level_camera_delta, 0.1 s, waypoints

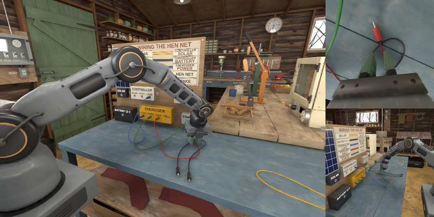R 145 349 666, -4 95 32, 99 0 15, 22. Base. Camera 375, 0 28 96, 100 1 0

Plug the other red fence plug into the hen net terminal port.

R500500501500500500504 B500500500
